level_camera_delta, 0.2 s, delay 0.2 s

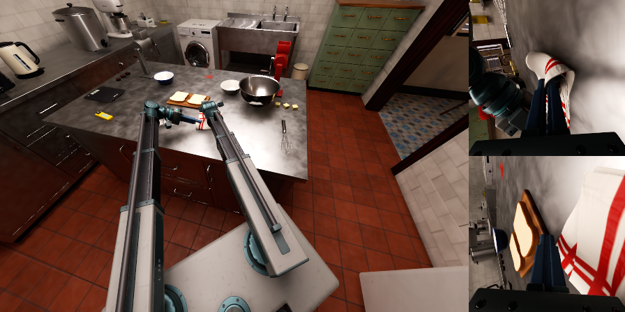R -192 581 856, -29 52 80, 17 85 -50, 0. L -199 564 693, 88 45 14, -45 89 -7, 2. Camera 605, 0 78 62, 100 0 0

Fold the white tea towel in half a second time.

R500500501500493500500 L499498503500500500498
